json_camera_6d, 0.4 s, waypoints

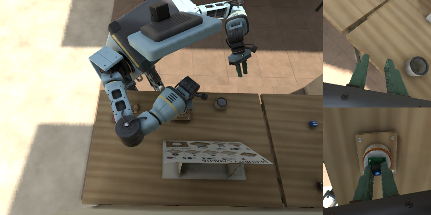R 112 -3 1006, -2 40 91, 16 90 -40, 15. L 440 -185 1038, 35 82 44, -84 49 -24, 28. Base. Camera 1016, 2 -41 -91
{"right": {"position": [0.112, -0.003, 1.006], "rotation": [0.987, -0.136, 0.086, 0.159, 0.904, -0.396], "gripper": 0.015}, "left": {"position": [0.440, -0.185, 1.038], "rotation": [0.416, 0.288, -0.863, -0.838, 0.489, -0.241], "gripper": 0.028}, "base": [0.000, 0.000, 0.000]}

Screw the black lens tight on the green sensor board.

{"right": {"position": [0.112, -0.003, 1.006], "rotation": [0.760, 0.599, -0.251, -0.649, 0.691, -0.318], "gripper": 0.010}, "left": {"position": [0.440, -0.185, 1.038], "rotation": [0.416, 0.287, -0.863, -0.838, 0.489, -0.241], "gripper": 0.028}, "base": [0.000, 0.000, 0.000]}
